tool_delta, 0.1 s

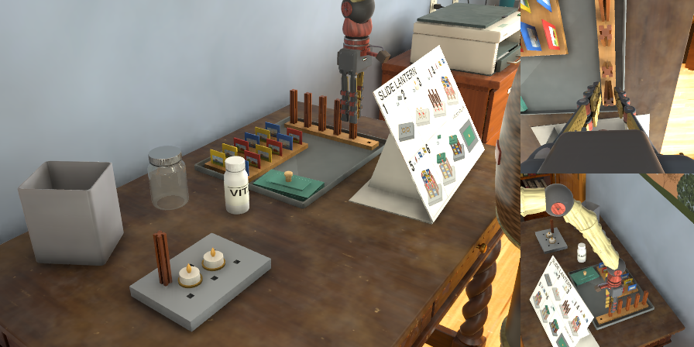R 234 537 1407, 0 100 -1, 63 0 78, 28. Base. Camera 629, -1 45 89, 100 3 0

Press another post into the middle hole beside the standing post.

R500500500500500500472 B500500500
